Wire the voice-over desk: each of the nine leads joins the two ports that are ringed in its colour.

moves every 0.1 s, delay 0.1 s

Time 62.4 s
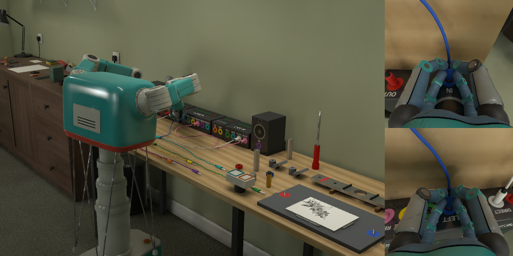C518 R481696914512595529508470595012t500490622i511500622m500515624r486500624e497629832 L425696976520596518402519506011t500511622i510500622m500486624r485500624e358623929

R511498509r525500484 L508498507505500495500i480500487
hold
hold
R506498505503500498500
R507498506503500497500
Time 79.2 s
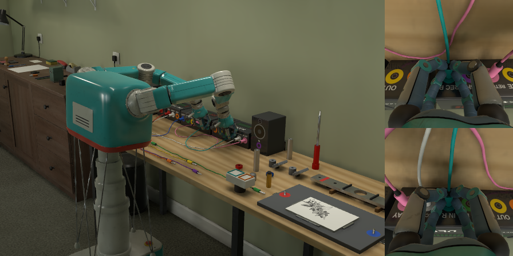C518 R547697838525594523500476597012t500489621i511500621m500514623r485500623e533612763 L516696878525594522403524509011t500510621i511500621m500485624r486500624e439629894

R501498499t499511494i485502492m496475484r524502484 L502499501
R500498498t500506497i492501496m498487493r513501493 L499499499t500490494i483500490m500522487r522500486
R499498498t500500499i499500500m500499500r501500500 Lt500498498i493500496m500511493r511500493
Rt500498500i501500500m500501500r498500500 L500499499501501499500t500508501i505500501m500499498r498500498
Rt500497500i503500500m500503500r497500500 Lt500511502i510500502m500494500r494500499
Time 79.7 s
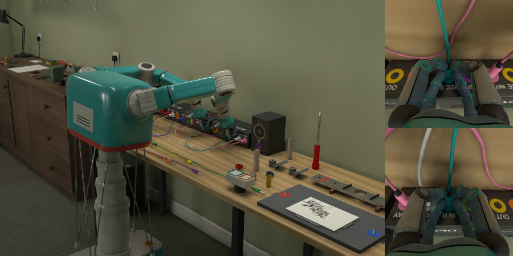C518 R547696838526594524500475597014t500487622i512500622m500515624r485500624e533611761 L516696878527594523404525510013t500511621i512500621m500485623r485500623e438628896

Rt500496500i504500500m500504500r496500500 Lt500511503i511500502m500493500r493500500
Rt500495500i506500500m500506499r495500500 Lt500507502r493500501
Rt500495501i507500501 Lt500502500i503500500m500497500r497500500
Rt500496501r498500500
Ri503500501m500501500 L499498500i499500500r501500500
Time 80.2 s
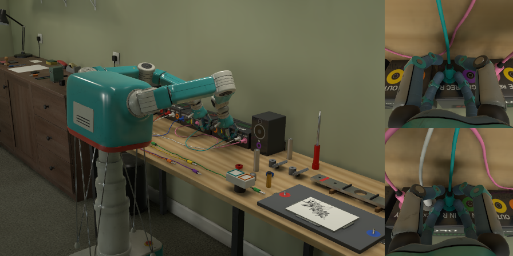C518 R547696838526594524500475597026t500481622i520500623m500521623r479500623e533611761 L516696878527593523404525510029t500521623i521500623m500479623r479500623e438628896

hold
R499498499
Rt500499500 L499498499
R498498498 L498498498
R497497498 L497497498
R496493497 L495492497
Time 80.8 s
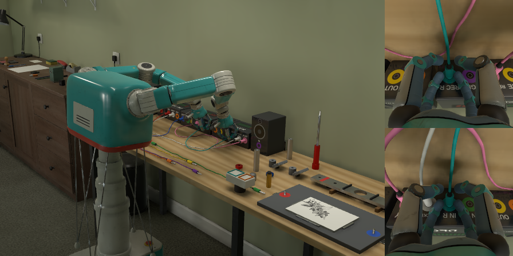C518 R546696837526594524500475597028t500479623i521500623m500521623r479500623e533611761 L515696877527593523404525511029t500521623i521500623m500479623r479500623e438628896

R495486495 L494483495
R494479491500502500500 L488478491500496500500
R492475486500506500500 L479478486500488500500
R491476477500513500500 L471483481500480500500
R492481467500520501500 L465490477499474500500e501489497
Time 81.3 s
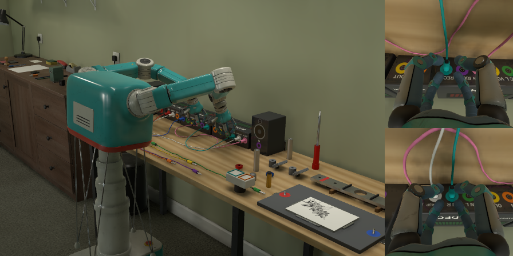C518 R543686831528594522509475596028t500479623i521500623m500521623r479500623e532605754 L506687871523594527403525494029t500521623i521500623m500479623r479500623e437621898

R492487460500524501500e495487475 L462496475499471500500e501491494
R492489457500526501500 L460498475499470500500e503496494
R492488458499526502500 L460498474499470500500e503499494
R492489458499526502500 L460499474499469500500e503500494
R492489459500526501500 L460498474499469500500e503499494
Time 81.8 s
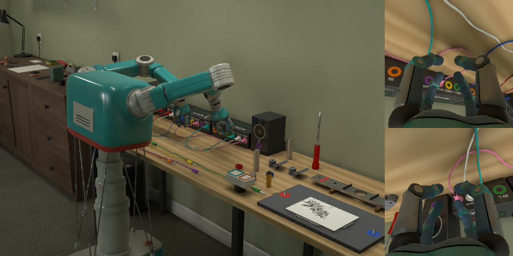C518 R539680808532594507553476581028t500479623i521500623m500521623r479500623e528599739 L485686857506594532421524443029t500521623i521500623m500479623r479500623e438619895

R492489459500526501500 L460498475499469500500
R492489458499526502500 L460499475499470499500
R492489458499526502500 L461500475499470499500
R492489461500525501500 L462503476498470500500
R493490463500523501500 L463508477498470500500
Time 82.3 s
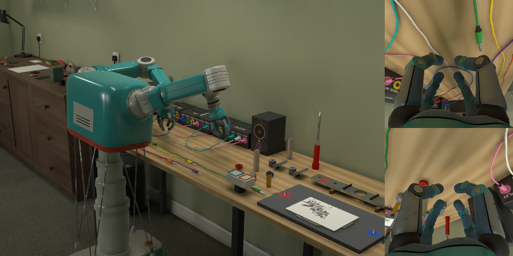C518 R535675785529595492586478546028t500479623i521500623m500521623r479500623e523599722 L463687843488595528464522409029t500521623i521500623m500479623r479500623e440621892

R495492469499519501500 L470512482499476500500
R496494478499514501500 L481515488499484500500
R498495487500508501500 L491513494500491500500
L497506498500496500500
hold
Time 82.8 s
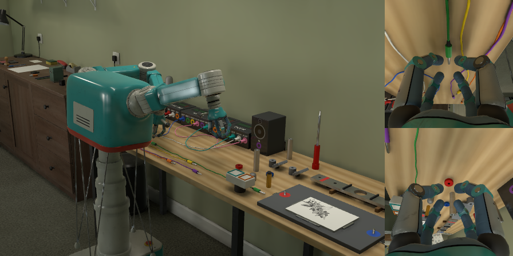C518 R534673775525596486594480526028t500479623i521500623m500521623r479500623e519600713 L454694837481596523490521403029t500521623i521500623m500479623r479500623e440626891

R499499500
hold
hold
L500506500499500499500
L500514499498500498500
L500519499497500498500
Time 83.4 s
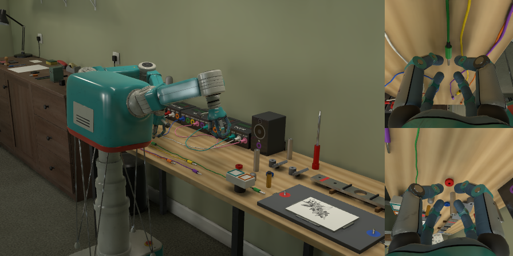C518 R533673775525596486594480527028t500479623i521500623m500521623r479500623e519600713 L454697837483596521490520402029t500521623i521500623m500479623r479500623e440628892

L501520499497500498500
L501517499e500508499
L500513499t500497500i496500500m500504500r504500500
L499507499t500496500i495500500r505500500
L499503500i495500500m500504500r505500500
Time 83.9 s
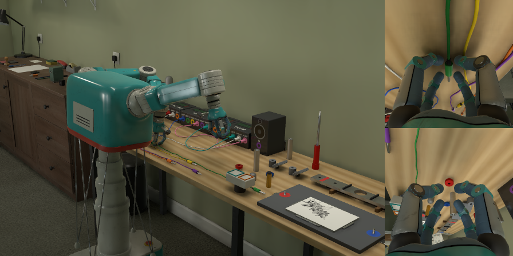C518 R533673775525596486594480527028t500479623i521500623m500521623r479500623e519600713 L455705837484597518491517402026t500520622i519500623m500480623r481500623e440633892

L499503501t500497501i495500500m500505500r505500500
L499503501t500497501i496500500m500505500r505500500
L499503501i496500501m500505500r506500500
L499504501t500497501i501500501m500499500r500500499
Lt500497501i502500500r500500499
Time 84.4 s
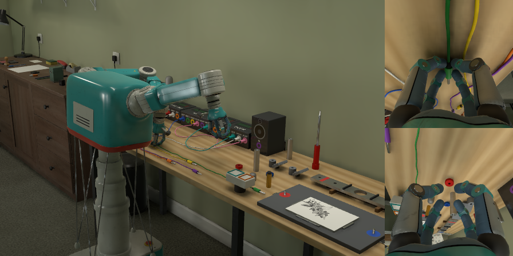C518 R533673775525596486594480527028t500479623i521500623m500521623r479500623e519600713 L455705837485597518491517402016t500513622i513500623m500484624r485500624e440633892

Lt500499499i496500498m500507497r508500496
Lt500494497i487500494m500517492r518500492
Lt500490493i479500488m500525486r524500487
Lt500488493i478500487m500525486r524500486
Lt500488493m500524486r525500485
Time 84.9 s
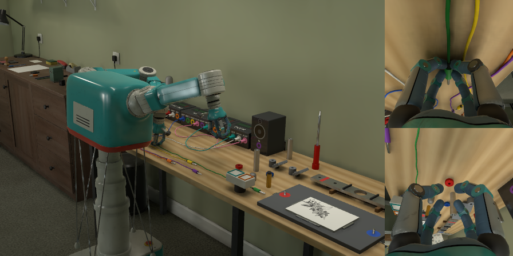C518 R533673775525596486594480527028t500479623i521500623m500521623r479500623e519600713 L455706837484597518491517402012t500511621i511500622m500485623r486500623e440633892

hold
hold
L499491505500504500500
L501479510500510500500
L506471519500519500500t500491495i483500490m500521488r522500488
L509471527500526500500t500493496i486500492m500518490r518500490
